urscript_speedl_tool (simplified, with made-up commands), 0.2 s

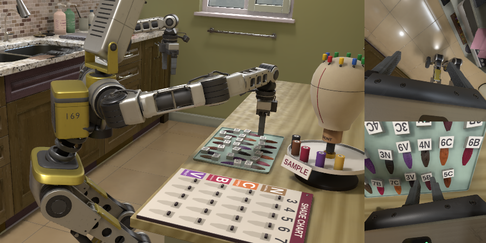R 308 503 1500, 0 100 0, 21 0 98, 24. L -40 388 1954, 0 100 0, 35 0 -94, 110. Base. Camera 568, 2 31 95, 100 -5 0

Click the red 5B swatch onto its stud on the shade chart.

right: speedl(in_tool([-0.029, 0.024, 0.048, 0.01, -0.01, -0.04]), a=5)
right: rq_move(169)
left: speedl(in_tool([0.000, 0.000, 0.000, 0.00, 0.00, 0.00]), a=5)
left: rq_move(0)
set_base([0.000, 0.000, 0.00])
